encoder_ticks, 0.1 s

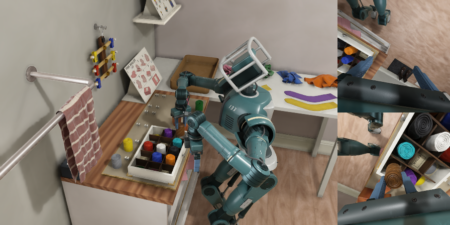R joints 81 44 -75 126 -91 101 -33, 350 -143 140, 0 0 -100, 92 40 0, 41. L joints 113 72 -82 115 -69 113 -132, 351 328 290, -1 -1 -100, 0 100 -1, 110. Torso joints 371. Base. Camera 560 1368 1210, -8 -84 -54, -100 9 0
2968,2549,1192,3482,1018,3194,1676,41,3335,2866,1110,3353,1261,3337,543,110,371,0,0,2048

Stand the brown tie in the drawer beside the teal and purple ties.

2967,2550,1192,3483,1018,3193,1676,41,3335,2866,1110,3353,1261,3337,543,110,371,0,0,2048
